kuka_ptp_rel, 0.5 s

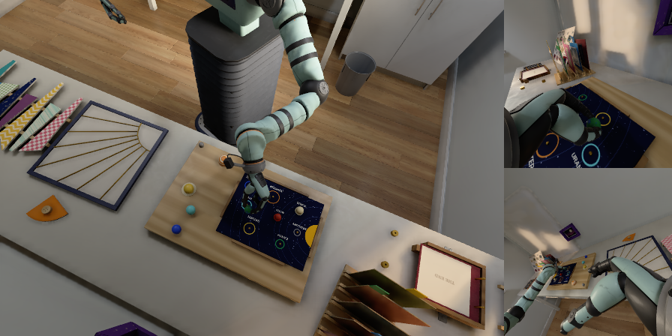R joints 49 56 -23 126 -97 60 -117, 394 -41 329, -45 86 -24, 88 38 -28, 81, tips 13 -10 103, 18 89 104, 3 90 105. L joints 18 57 -2 90 40 -91 145, 524 587 88, 59 6 -81, 11 -99 1, 9, tips 13 -24 104, 14 -53 105, 5 -37 53. Torso joints 242. Base. Camera 708 705 807, -35 -25 -90, -69 72 7

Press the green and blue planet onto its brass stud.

R: PTP_REL {A1 0.08, A2 0.05, A3 0.08, A4 0.06, A5 0.02, A6 0.04, A7 0.09}
L: PTP_REL {A1 7.00, A2 2.46, A3 -1.35, A4 -23.20, A5 -3.75, A6 14.29, A7 -7.87}
L: GRIP(0.0)
